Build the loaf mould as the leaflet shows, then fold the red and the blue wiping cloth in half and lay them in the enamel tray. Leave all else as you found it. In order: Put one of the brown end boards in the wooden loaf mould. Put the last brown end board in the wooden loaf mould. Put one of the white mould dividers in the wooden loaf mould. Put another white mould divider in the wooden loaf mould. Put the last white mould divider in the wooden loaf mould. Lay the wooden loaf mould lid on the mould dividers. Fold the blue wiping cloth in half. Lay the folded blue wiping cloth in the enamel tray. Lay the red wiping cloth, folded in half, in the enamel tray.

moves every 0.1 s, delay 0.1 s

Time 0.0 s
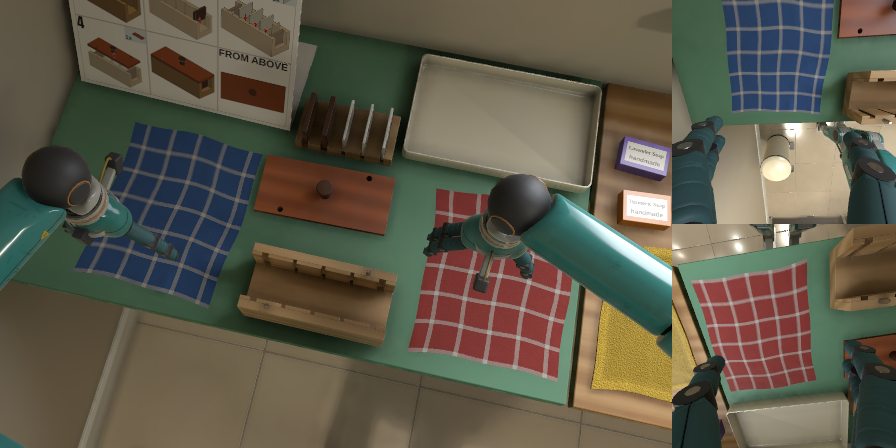C572 R554740316500600499404500529126t500425646i512574647m488574647e607673264 L423730321500600499596499470126t500575645i512426647m488426647e387671256

hold
B502499494
B505497480
B510494462
B514492448
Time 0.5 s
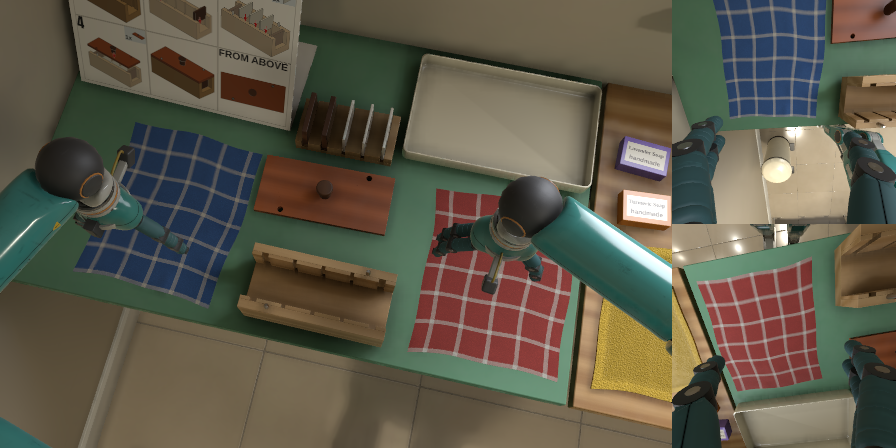C572 R560740315500600499406501533126t500425646i512574647m488574647e609673262 L429730325501600499594499467126t500575645i512426647m488426647e389671260

B515491442
B514491445
B511493457
B507496474
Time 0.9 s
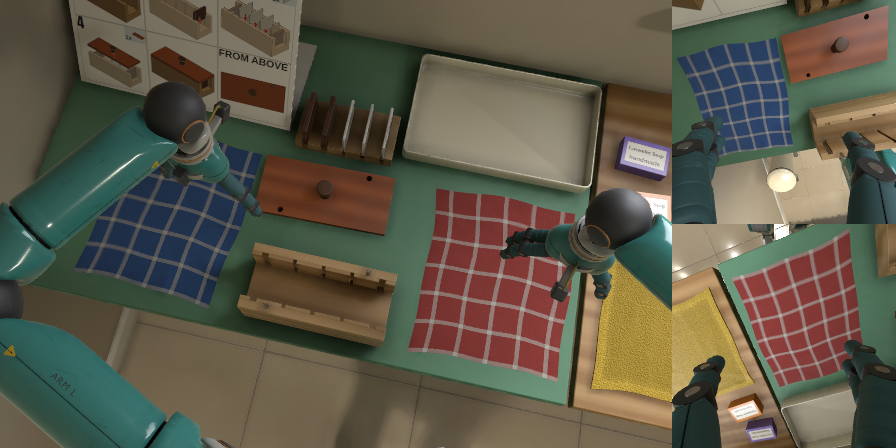C572 R585740311500600499412500548126t500425646i512574647m488574647e624673250 L457730342500600499588500452126t500575645i512426647m488426647e406671284

hold
hold
hold
hold
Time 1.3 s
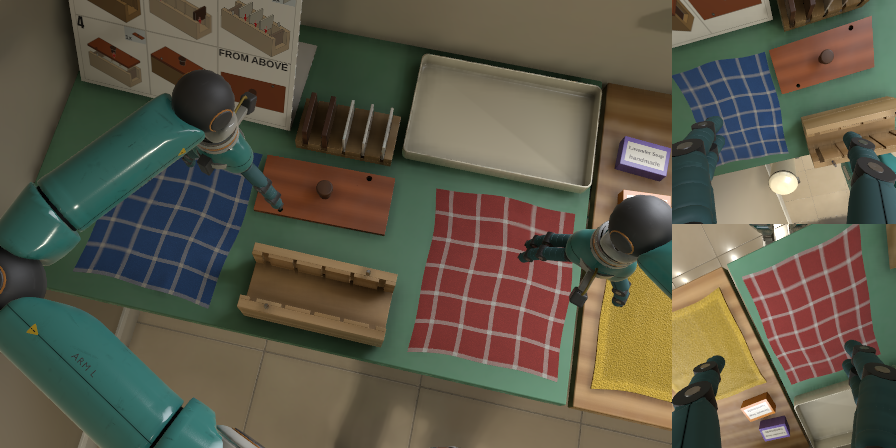C572 R588740310500600499414500550126t500425646i512574647m488574647e628673247 L462730344500600499586499449126t500575645i512426647m488426647e412671290

hold
L504503508500498500500t500497500i500504500m500504500e504507508
L507505515500497500500t500488500i500512500m500512500e507516514
L512507522500496500500t500488500i500512500m500512500
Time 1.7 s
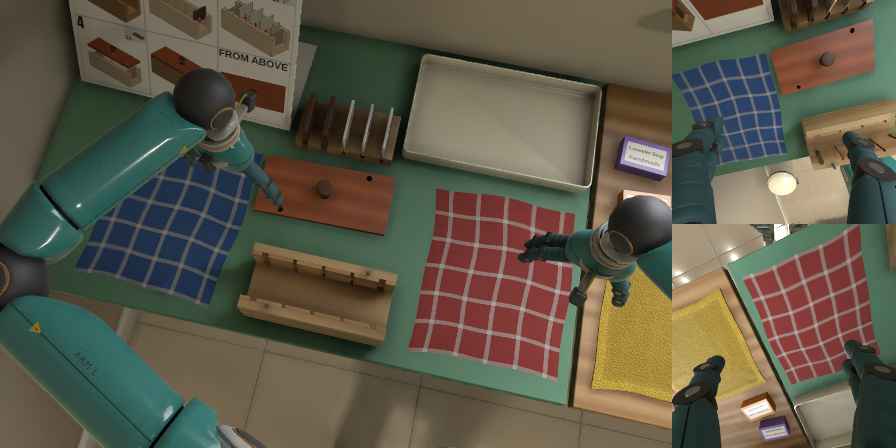C572 R589740310500600499414500550126t500425646i512574647m488574647e628673247 L463731346500600499587499451126t500573646i512429647m488429647e412672291

L518511531500494500500t500490500i500511500m500511500
L523513538501492500500t500493500i500511500m500511500
L525514540501492500500t500494500i500511500m500511500
L525513541501492500500t500494500i500511500m500511500
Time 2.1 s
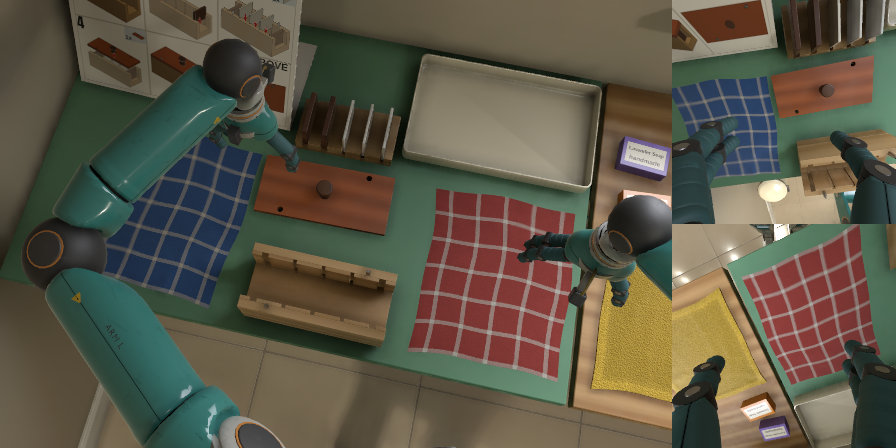C572 R589740310500600499414500550126t500425646i512574647m488574647e628673247 L470735358500600499591499458101t500561646i512442647m488442647e422686302

L525513541501492500500t500494500i500511500m500511500
L524514540501492500500t500493500i500511500m500511500
L523516541501492500500t500492500i500511500m500511500
L521520538501492500500t500491500i500512500m500512500
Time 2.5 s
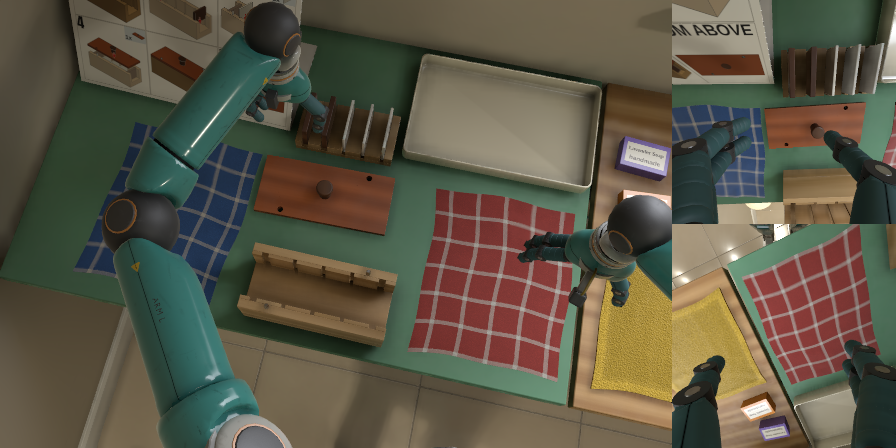C572 R589740310500600499414500550126t500425646i512574647m488574647e628673247 L482742378500600499595499470077t500552646i512457647m488457647e441695314

L518527532501493500500t500491500i500512500m500512500
L512530523502495500500t500491500i500512500m500512500
L506526513t500491500i500513500m500513500
L501518506501499500500t500489500i500513500m500513500
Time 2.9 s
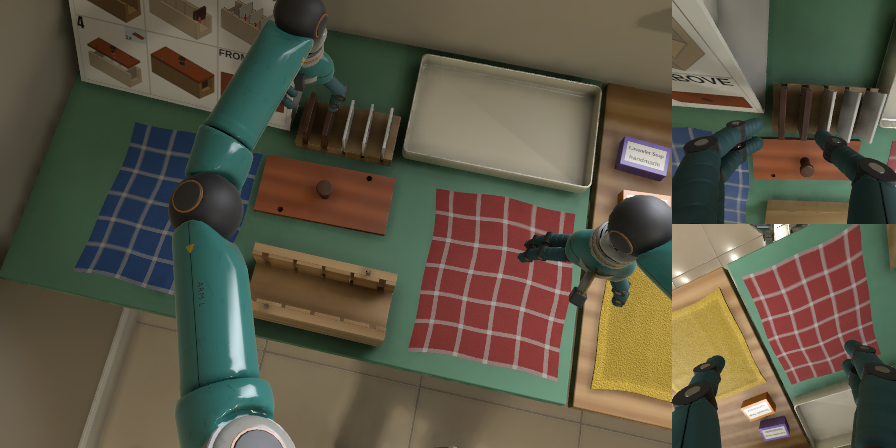C572 R589740310500600499414500550126t500425646i512574647m488574647e628673247 L489753390500600499598500479053t500541646i512471647m488471647e460697321

L500509502t500488500i500506500m500506500
Lt500487499i500506499m500506499
Lt500487499
Lt500497499i500504499m500504499
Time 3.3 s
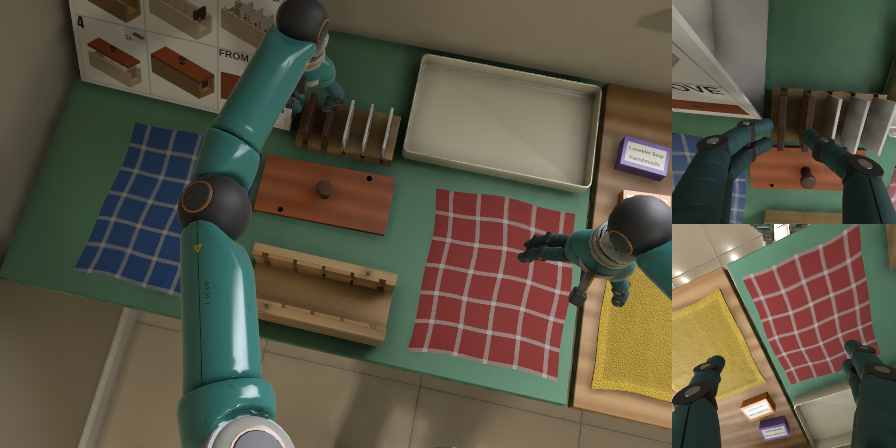C572 R589740310500600499414500550126t500425646i512574647m488574647e628673247 L489757390500600500598500479029t500527646i512481647m488481647e462699321

Lt500490496i500510497m500510497
Lt500495500i500501500m500501500
Lt500491498i500505499m500505499
Lt500502502i500496502m500496502
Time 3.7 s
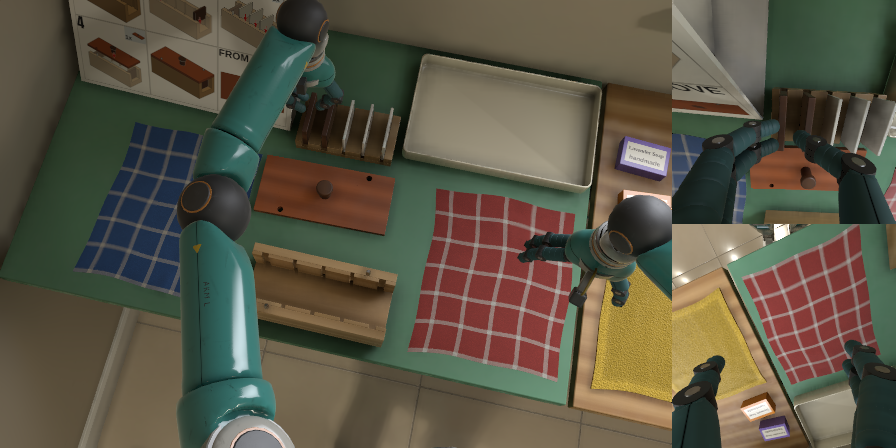C572 R589740310500600499414500550126t500425646i512574647m488574647e628673247 L489756390500600500598500479014t500518644i512487645m488487645e462699321

L499504501t500501501
L497513503i500496501m500496501
L497519504t500500501
L498520502
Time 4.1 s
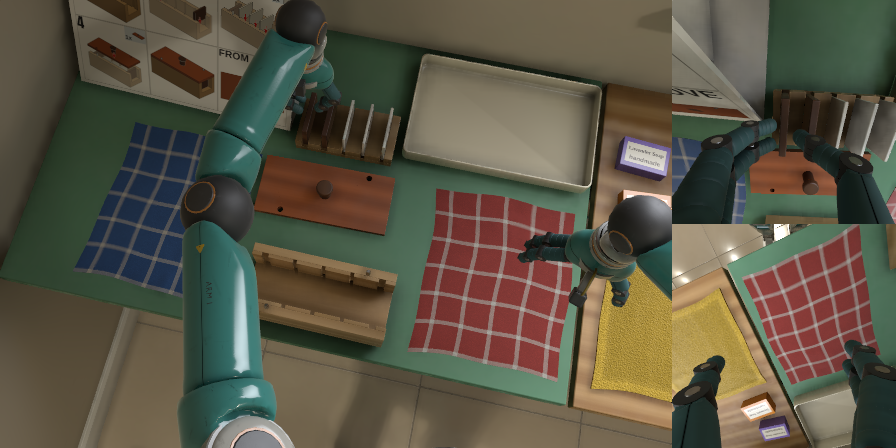C572 R589740310500600499414500550126t500425646i512574647m488574647e628673247 L488760391500600500598500479017t500518645i512484647m488484647e463699321

L499515501
hold
hold
Lt500496500i500502500m500503500
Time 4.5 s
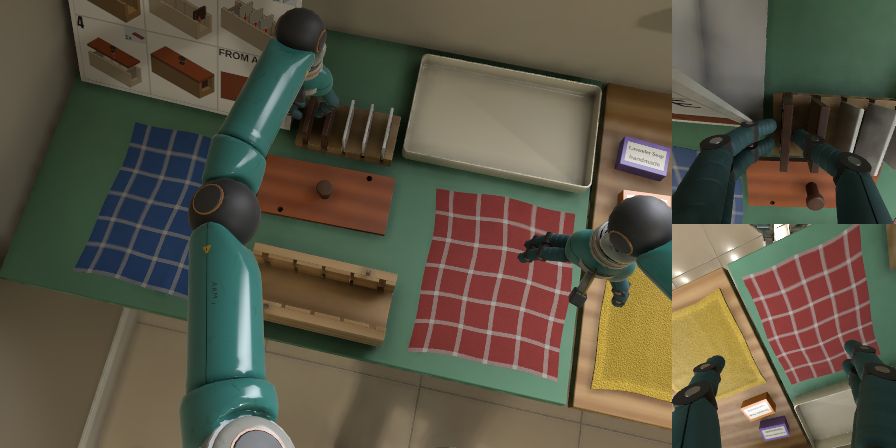C572 R589740310500600499414500550126t500425646i512574647m488574647e628673247 L488765392500600500598500479017t500518646i512484646m488483647e465701321

Lt500494500i500504500m500505500
hold
Lt500494500i500504500m500505500
Lt500494500i500504500m500505500
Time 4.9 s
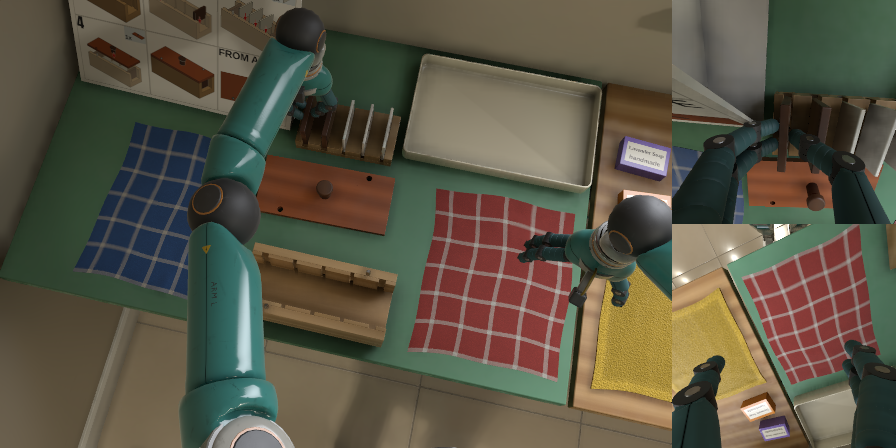C572 R589740310500600499414500550126t500425646i512574647m488574647e628673247 L488765392500600500598500479009t500513646i512486646m488487647e465702321

Lt500500499i500505500m500501500
Lt500494497i500504499m500505498
L500501500t500488494i500507496m500509496
Lt500487494i500507496
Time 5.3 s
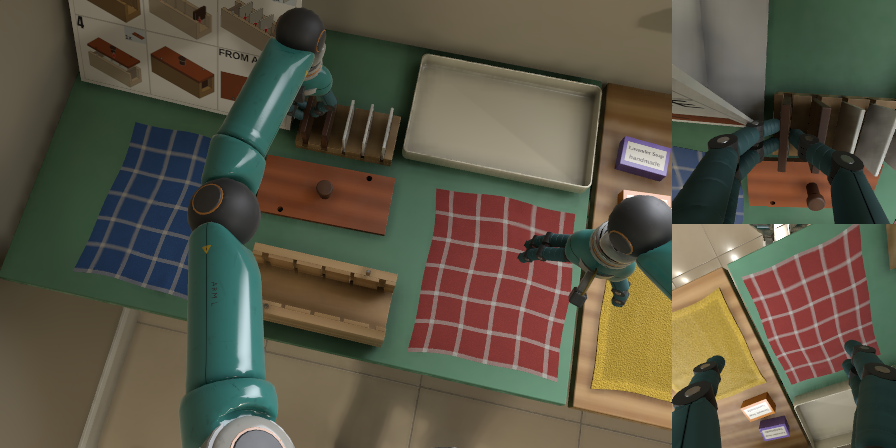C572 R589740310500600499414500550126t500425646i512574647m488574647e628673247 L488765392500600500598500479006t500512646i512489647m488489647e465701321

Lt500487495m500509497
Lt500488495i500508497
Lm500509496
hold
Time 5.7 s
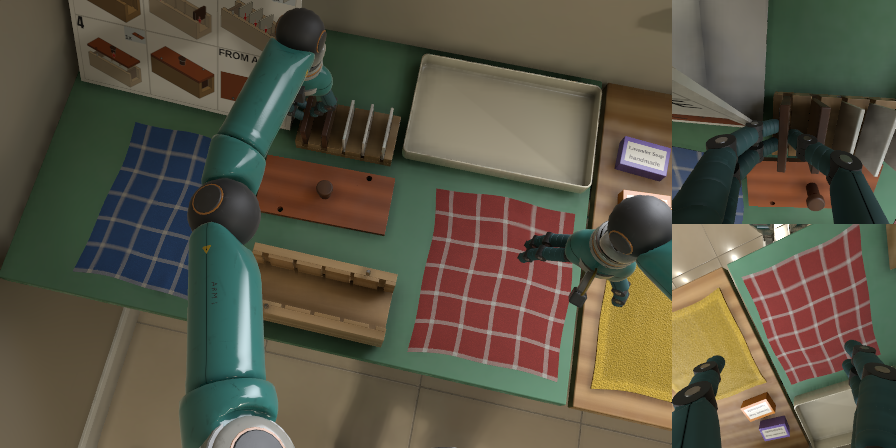C572 R589740310500600499414500550126t500425646i512574647m488574647e628673247 L488765392500600500598500479005t500511645i512488646m488489647e465702321

L500499500
L500489500
L500476500
L500464500
L500457498
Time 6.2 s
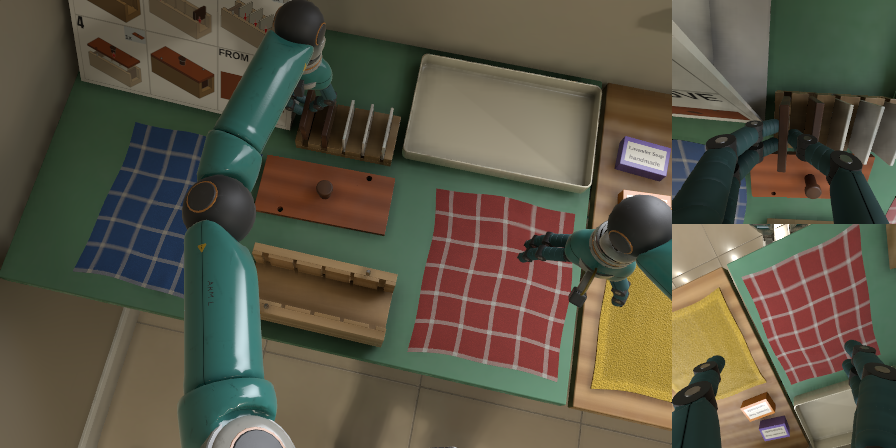C572 R589740310500600499414500550126t500425646i512574647m488574647e628673247 L488758392500600500598500479005t500511645i512488646m488489646e464700321

L497455489e481488498
L494458477
L490472464499500501500i500509497m500510496
L488486454t500486494i500510496m500511496e450494483
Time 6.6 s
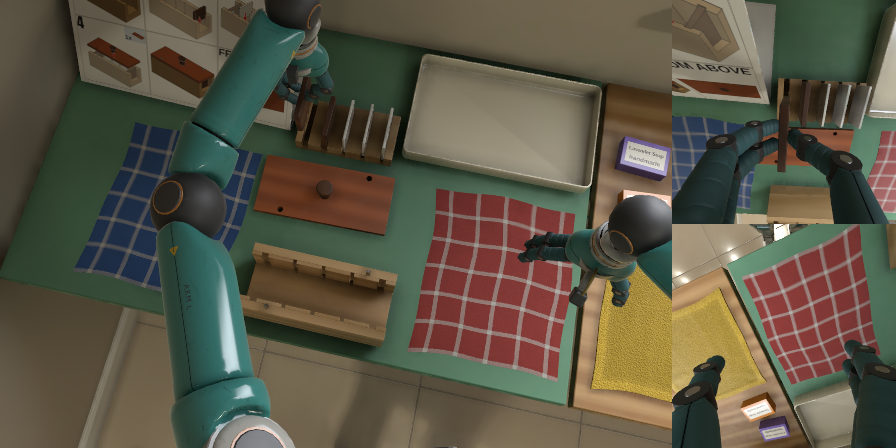C572 R589740310500600499414500550126t500425646i512574647m488574647e628673247 L486740385500600500598500479005t500511645i512488646m488489646e455694320

L487496448498501501500t500485493i500512495m500512495e449491479
L487499446497501501500t500484493m500513495
L488501447497500500500
L488500448497500500500
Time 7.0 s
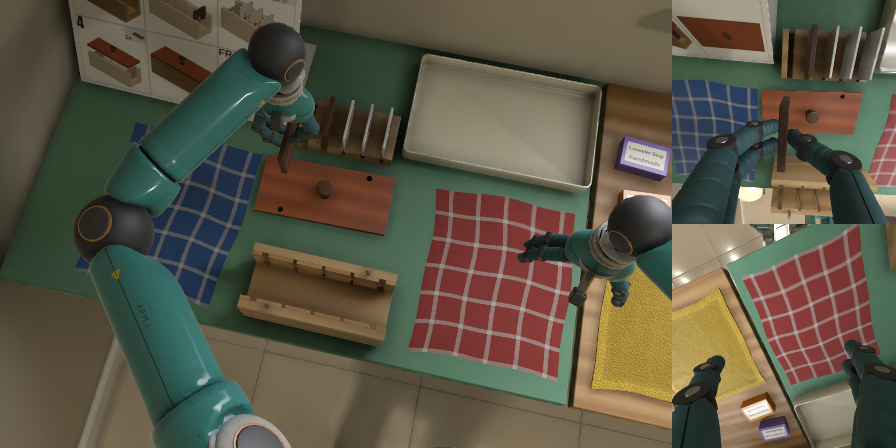C572 R589740310500600499414500550126t500425646i512574647m488574647e628673247 L481738363498600499598502478004t500510645i512488646m488489647e434691311

L487501447
L487501447498500500500
L487500447497500501500
L487500448
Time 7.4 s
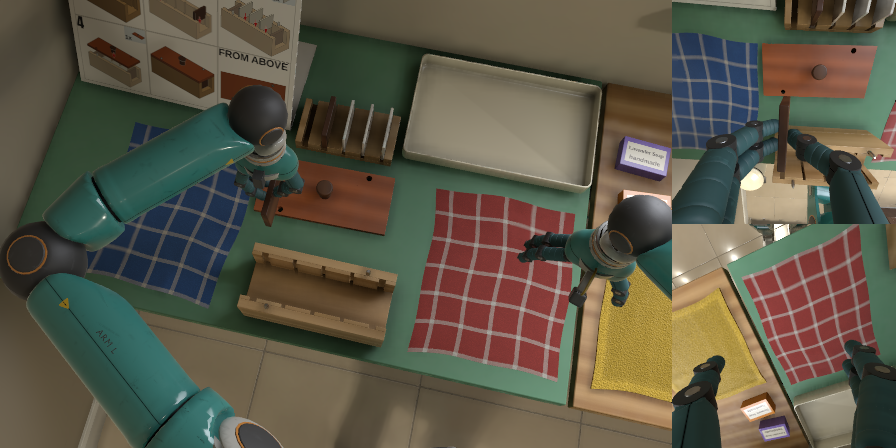C572 R589740310500600499414500550126t500425646i512574647m488574647e628673247 L475738340497600497597502478004t500510645i512488646m488489647e418681299

L489501452498500500500
L491501456498500500500e514416469
L493505465498500500500e516444478
L494512477
